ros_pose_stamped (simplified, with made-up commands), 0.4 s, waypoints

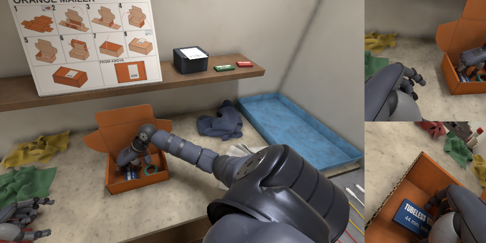R 523 -186 840, 0 0 -100, 52 85 1, 38, tips 16 11 124, 15 83 126, 6 44 72, -10 40 63, -21 39 58. L 490 80 972, -26 -64 -72, -93 37 0, 47, tips 15 -4 125, 16 -88 126, 6 -44 74, -10 -41 66, -22 -39 60. Base. Head -48 42. Camera 106 -62 1468, 50 -55 -67, -74 -67 0
right_pose: {position: {x: 0.5231, y: -0.1858, z: 0.8396}, orientation: {x: 0.270, y: 0.963, z: 0.003, w: 0.001}}
right_gripper: {position: 0.0375}
right_thumb: {thumb_x: 0.0155, thumb_y: 0.0111, thumb_z: 0.1244}
right_index: {index_x: 0.0152, index_y: 0.0828, index_z: 0.1257}
right_middle: {middle_x: 0.0063, middle_y: 0.0443, middle_z: 0.0723}
right_ring: {ring_x: -0.0097, ring_y: 0.0399, ring_z: 0.0633}
right_little: {little_x: -0.0214, little_y: 0.0390, little_z: 0.0578}
left_pose: {position: {x: 0.4905, y: 0.0799, z: 0.9719}, orientation: {x: 0.518, y: -0.769, z: 0.210, w: 0.309}}
left_gripper: {position: 0.0469}
left_thumb: {thumb_x: 0.0155, thumb_y: -0.0041, thumb_z: 0.1246}
left_index: {index_x: 0.0156, index_y: -0.0884, index_z: 0.1259}
left_middle: {middle_x: 0.0064, middle_y: -0.0436, middle_z: 0.0739}
left_ring: {ring_x: -0.0100, ring_y: -0.0405, ring_z: 0.0656}
left_little: {little_x: -0.0215, little_y: -0.0388, little_z: 0.0596}
base: {forward: 0.0000, left: 0.0000, turn_left: 0.000}
head: {pan: -0.838, tilt: 0.733}

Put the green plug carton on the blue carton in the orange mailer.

right_pose: {position: {x: 0.5232, y: -0.1859, z: 0.8475}, orientation: {x: 0.270, y: 0.963, z: 0.003, w: 0.001}}
right_gripper: {position: 0.0367}
right_thumb: {thumb_x: 0.0156, thumb_y: 0.0109, thumb_z: 0.1244}
right_index: {index_x: 0.0152, index_y: 0.0818, index_z: 0.1257}
right_middle: {middle_x: 0.0063, middle_y: 0.0439, middle_z: 0.0736}
right_ring: {ring_x: -0.0097, ring_y: 0.0397, ring_z: 0.0664}
right_little: {little_x: -0.0214, little_y: 0.0390, little_z: 0.0598}
left_pose: {position: {x: 0.4904, y: 0.0798, z: 0.9720}, orientation: {x: 0.519, y: -0.769, z: 0.209, w: 0.309}}
left_gripper: {position: 0.0471}
left_thumb: {thumb_x: 0.0154, thumb_y: -0.0042, thumb_z: 0.1246}
left_index: {index_x: 0.0158, index_y: -0.0884, index_z: 0.1258}
left_middle: {middle_x: 0.0064, middle_y: -0.0437, middle_z: 0.0737}
left_ring: {ring_x: -0.0100, ring_y: -0.0406, ring_z: 0.0650}
left_little: {little_x: -0.0213, little_y: -0.0388, little_z: 0.0597}
base: {forward: 0.0001, left: 0.0000, turn_left: 0.000}
